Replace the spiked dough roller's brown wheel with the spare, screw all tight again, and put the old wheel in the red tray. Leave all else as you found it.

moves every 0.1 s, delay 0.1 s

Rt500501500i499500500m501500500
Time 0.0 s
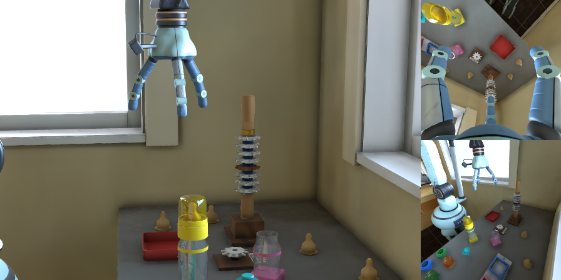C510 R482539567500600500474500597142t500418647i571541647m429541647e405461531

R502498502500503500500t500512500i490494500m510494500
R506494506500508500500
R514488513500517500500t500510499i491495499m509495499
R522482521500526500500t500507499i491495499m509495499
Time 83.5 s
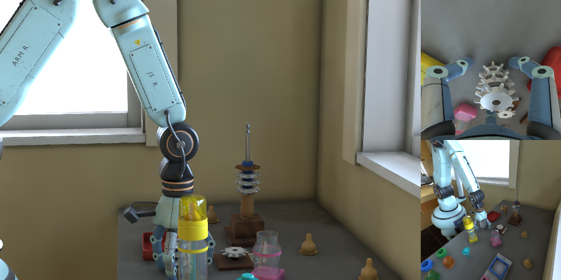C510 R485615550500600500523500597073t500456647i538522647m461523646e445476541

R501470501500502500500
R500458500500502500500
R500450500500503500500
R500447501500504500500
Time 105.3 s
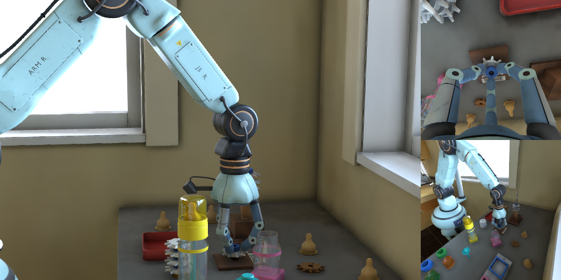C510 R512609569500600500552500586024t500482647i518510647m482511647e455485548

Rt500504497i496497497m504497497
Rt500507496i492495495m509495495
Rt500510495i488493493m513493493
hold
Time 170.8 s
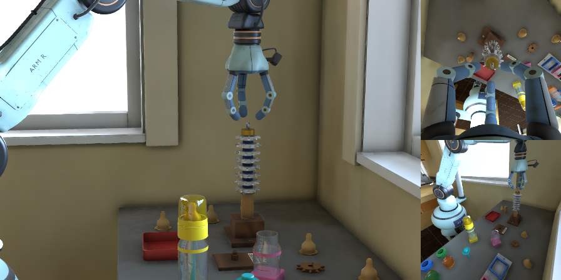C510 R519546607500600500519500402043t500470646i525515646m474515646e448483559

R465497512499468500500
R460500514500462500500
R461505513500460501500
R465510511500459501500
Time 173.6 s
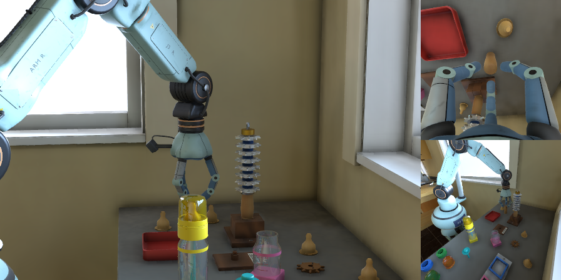C510 R489598617500600500551500586038t500472646i523513645m477513645e443483566

R500521500t500501500i499500500m501499500
R500513500t500505499i494497498m506496498
R500505500t500498501i503502502m497502502
R500502500i504502502
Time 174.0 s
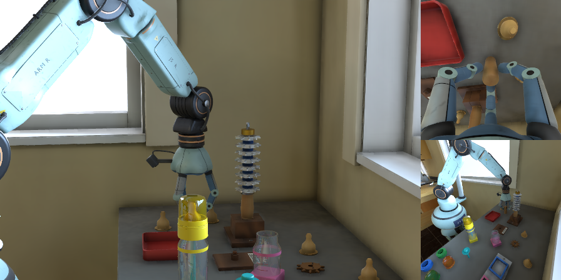C510 R489605617500600500551500586030t500475645i519512645m481511645e446486569

hold
R500500500
Rt500504500i496498500m504497500
hold
Rt500504500i496497500m505497500
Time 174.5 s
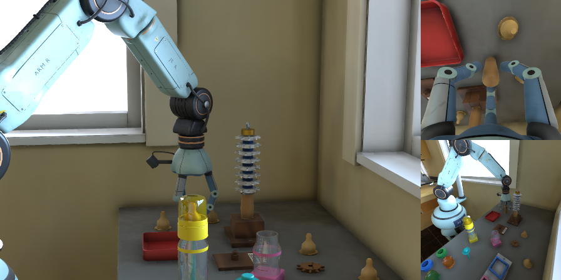C510 R489606617500600500551500586037t500473646i523514647m477513647e446486569

Rt500504500i496497500m505498500
Rt500504500i496497500m505498500
Rt500499500i499500499m501499499
Rt500503498i494497497m506496497
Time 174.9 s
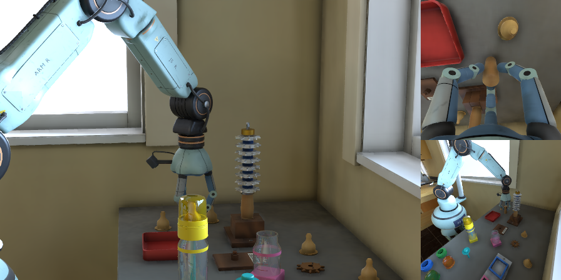C510 R489606617500600500551500586027t500478647i519511647m482511647e446486569

Rt500508496i489494494m511493494
Rt500511496i486492494m514492493
Ri487493494m514493493
hold
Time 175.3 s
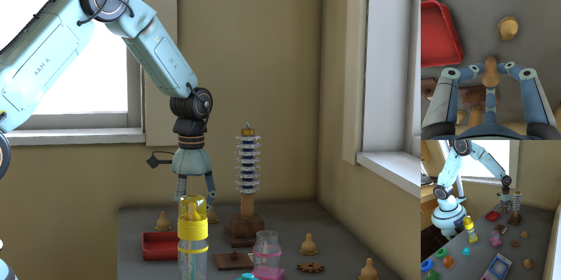C510 R489606617500600500551500586025t500478646i518510646m483509646e446486569

hold
R500493500500495500500
R500484500500489500500
R500470500500481500500
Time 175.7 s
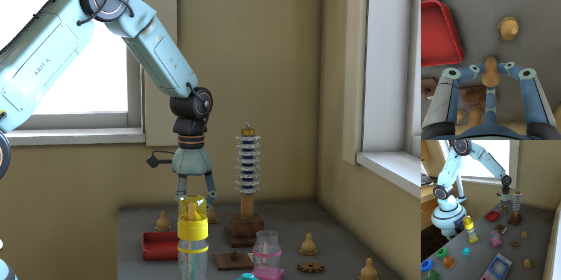C510 R489605617500600500549500587025t500479646i518510646m483509646e446486568

R500458500500473500500
R500450500500468500500
R500447500500466500500
R500447501500466500500
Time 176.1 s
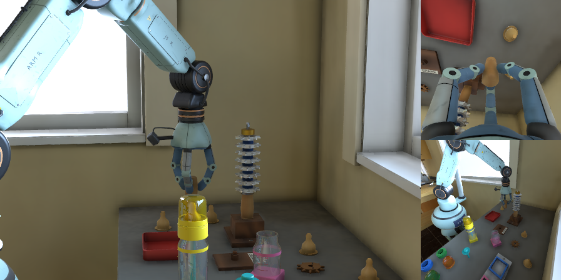C510 R489588617500600501514499599025t500479646i518510646m483509646e440479563

R500447501500466500500
R500447501500465500500
R501447500500464500500
R503447499499463500500
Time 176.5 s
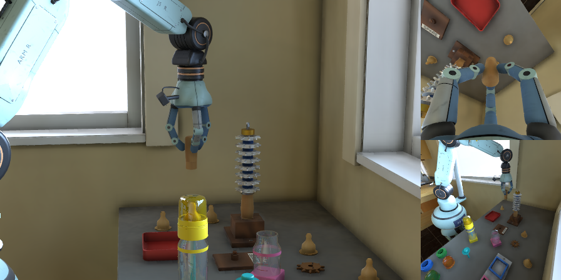C510 R489565617500600501463499593025t500479646i518510646m483509646e433473557

R506449498499462500500
R516456496500460500500
R527464492500458500500
R539477487500459500500
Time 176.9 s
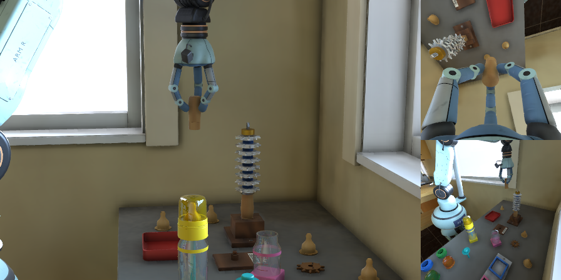C510 R492542616500600501418500557025t500479646i518510646m483509646e432472555

R546488485500461500500
R549496484500463500500i488492494
R544500486500468500500
R531503490500477499500
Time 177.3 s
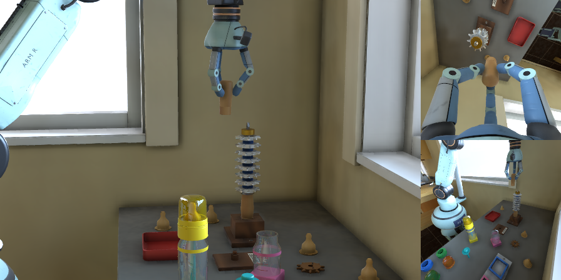C510 R511535610499600501400499501025t500479646i518510646m483509646e443479558

R518504494500485499500
R507502497
R502501499499498499500
hold
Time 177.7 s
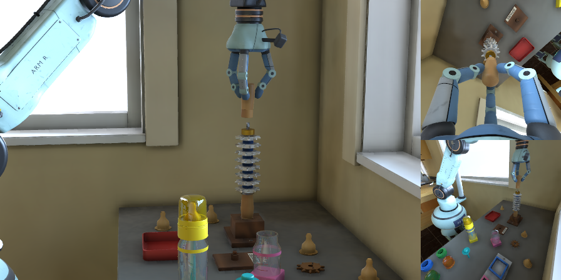C510 R520536607499600501403499477025t500479646i518510646m483509646e449484560

hold
hold
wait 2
R501503500501500500500
R501505501
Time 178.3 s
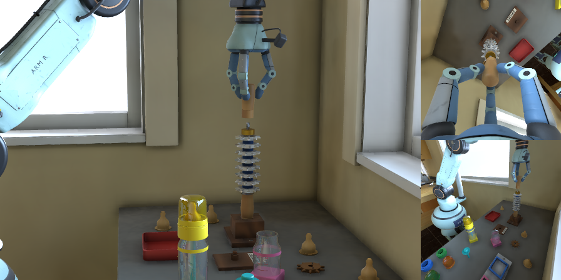C510 R520536607500600500403500476025t500479646i518510646m483509646e449484560

R501506500
R500506500
R500506500
R500505500
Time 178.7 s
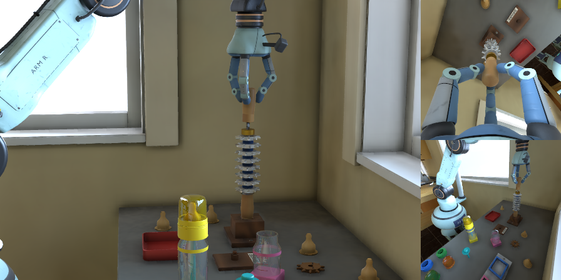C510 R521539607500600501403500476025t500479646i518510646m483509646e449484560

hold
hold
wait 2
R500502499
R500504499
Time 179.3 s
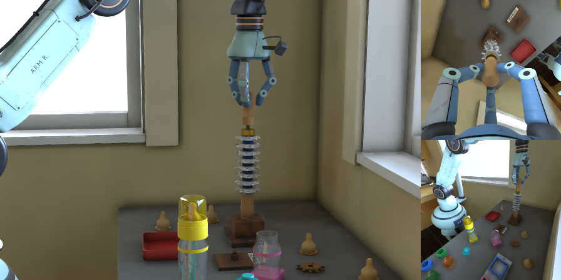C510 R521540607500600500403500476025t500479646i518510646m483509646e449484559

R500504499
R499503500
R499502500
hold
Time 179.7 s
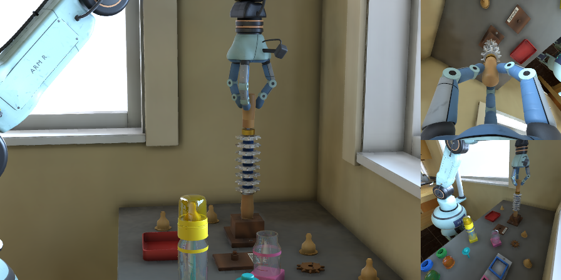C510 R521542607500600501403500476025t500479646i518510646m483509646e449484559

hold
R501501500500524500500
R500501500500548500500
R500500500500558500500
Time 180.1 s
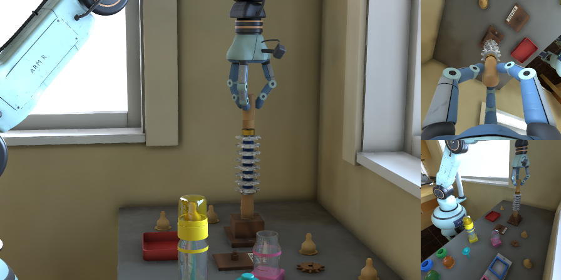C510 R521542607500600501401500490025t500479646i518509646m483510646e449483559

R500501500500558501500t500510495m512493494
R500501500500558501500
R500500500500557500500
R500500500500558500500
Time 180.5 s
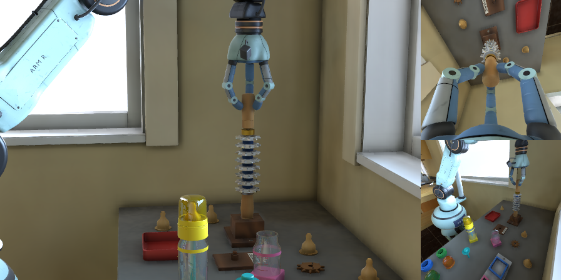C510 R521542607500600500428500569025t500479646i518509646m483510646e448483559

R500501500500558500500
R500501500500558500500
R500500500500557500500
R500500500500557500500
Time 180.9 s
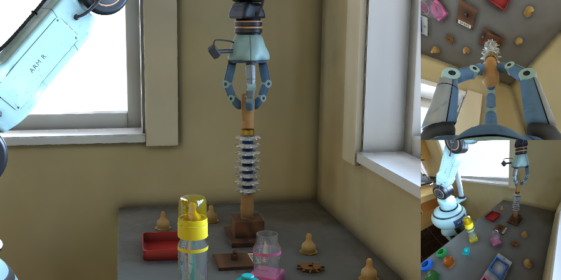C510 R521542607501600500506500600025t500479645i518509646m483510646e448483559

R500501500500558500500
R500501500500558500500
R500500500500559500500
R500500500500558500500
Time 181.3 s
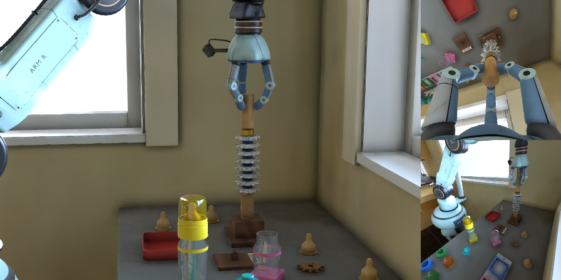C510 R521542607501600499580500560025t500479645i518509646m483510646e448483559

R500501500500558500500
R500501500500557500500
R500500500500557500500t500510496i487494494m511492494
R500500500500557500500
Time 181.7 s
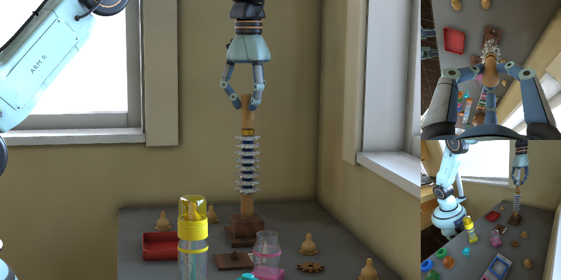C510 R521542607500600499597500477025t500479645i518509646m483510646e449484560

R500501500500558500500
R500501500500558500500
R500500500500558500500
R500500500500557500500
